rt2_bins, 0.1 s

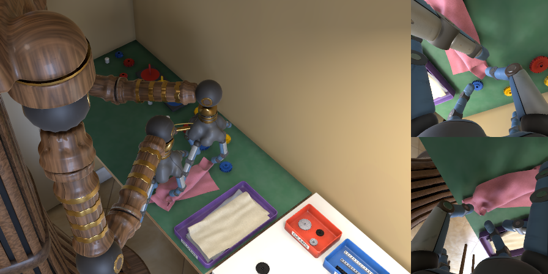R 358 -29 858, 1 1 -100, 63 -78 0, 43, tips 0 -32 179, 146 0 158, 0 31 179, -146 0 157. L 539 44 859, -1 -1 -100, -55 83 -1, 44, tips 0 32 179, 146 0 158, 0 -31 179, -146 0 157. Base. Camera 21 -1018 2297, 29 59 -75, 91 -41 3

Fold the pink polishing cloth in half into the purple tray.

0 126 129 133 128 130 126 199 128 128 128 128 128 128 128 128 128 128 128 128 128 129 133 128 128 124 198 128 128 128 128 128 128 128 128 128 128 128 128 128 128 128
